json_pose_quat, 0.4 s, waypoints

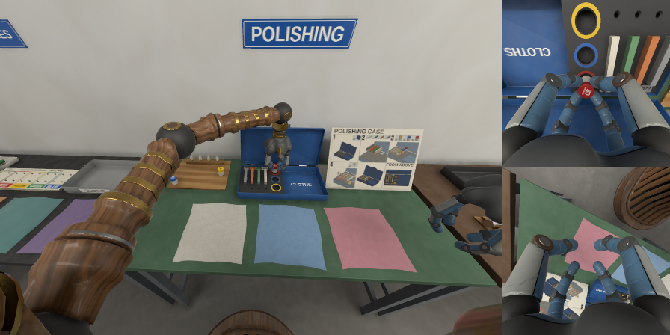R 359 -530 1079, 0 0 -100, 34 94 0, 50, tips 0 -35 179, 34 0 179, 0 34 179, -34 0 179. L 779 -97 931, 0 0 -100, -71 71 0, 27, tips 0 23 178, 23 0 179, 0 -23 179, -24 0 178. Base. Camera 120 0 1497, 75 3 -66, 4 -100 0
{"right": {"position": [0.359, -0.530, 1.079], "rotation": [0.000, 0.174, 0.985, 0.000], "gripper": 0.050, "thumb": [0.000, -0.035, 0.179], "index": [0.034, 0.000, 0.179], "middle": [0.000, 0.034, 0.179], "ring": [-0.034, 0.000, 0.179]}, "left": {"position": [0.779, -0.097, 0.931], "rotation": [0.001, -0.384, 0.923, 0.000], "gripper": 0.027, "thumb": [0.000, 0.023, 0.178], "index": [0.023, 0.000, 0.179], "middle": [0.000, -0.023, 0.179], "ring": [-0.024, 0.000, 0.178]}, "base": [0.000, 0.000, 0.000]}

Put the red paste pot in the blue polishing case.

{"left": {"position": [0.780, -0.098, 0.927], "gripper": 0.012, "thumb": [0.000, 0.012, 0.173], "index": [0.006, 0.000, 0.170], "middle": [0.000, -0.007, 0.170], "ring": [-0.007, 0.000, 0.170]}}
